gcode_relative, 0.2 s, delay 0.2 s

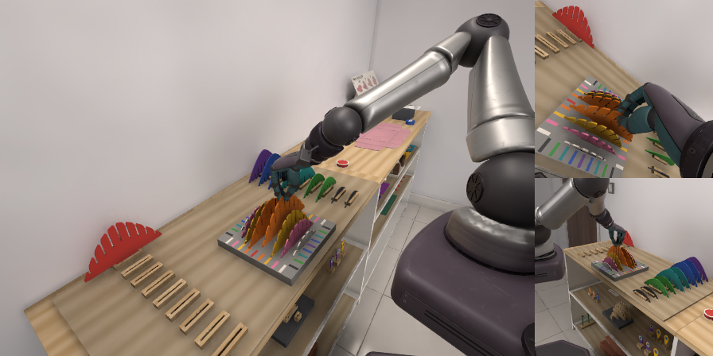R 453 130 160, 7 3 -100, 95 29 8, 0, tips 15 40 124, 24 53 125, 5 53 125, -10 43 56, -22 42 50. Base. Camera 14 503 524, 71 -52 -48, -61 -79 -5

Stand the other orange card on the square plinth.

G91 G1 X0.0 Y0.1 Z-4.7 A0.1 B-0.2 C0.2 S0.0
